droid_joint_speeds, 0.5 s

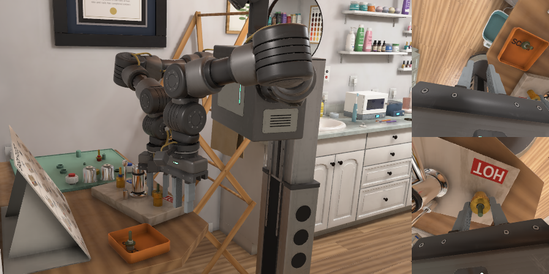R joints 91 -12 -106 98 -73 -1 143, 388 67 75, 0 0 -100, -83 55 0, 36. L joints 117 57 -124 129 -73 5 3, 402 375 164, 0 0 -100, 43 -90 0, 28. Torso joints 784. Base. Camera 663 1221 550, -34 -91 -24, -94 34 3

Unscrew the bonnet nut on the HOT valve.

[0.08, -0.02, -0.12, 0.02, 0.15, 0.06, -0.94, 0.76, -0.02, 0.00, 0.00, -0.01, 0.01, -0.02, 0.00, 0.75, 0.006, 0.000, 0.000, 0.000]
